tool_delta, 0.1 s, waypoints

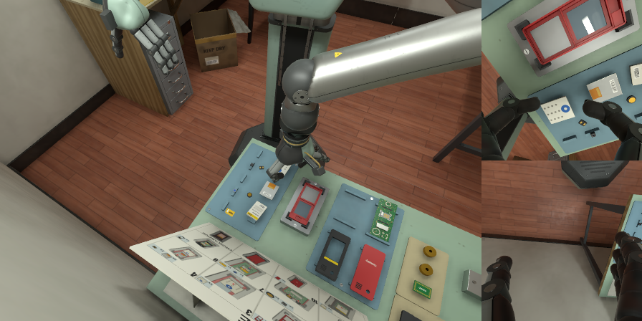R -258 374 554, 0 100 0, 93 0 -36, 126, tips 0 -75 145, 23 74 147, 0 74 147, -23 74 147. L 110 609 354, 4 100 -2, -88 3 -48, 48, tips 0 34 129, 23 -102 129, 0 -32 131, -23 -102 129. Base. Camera 660, -4 84 54, 100 5 0

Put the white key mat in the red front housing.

R500500500500500500500i500500500m500500500r500500500 L474501508500498468500t500500500i500500500m500499501r500500500 B500501500
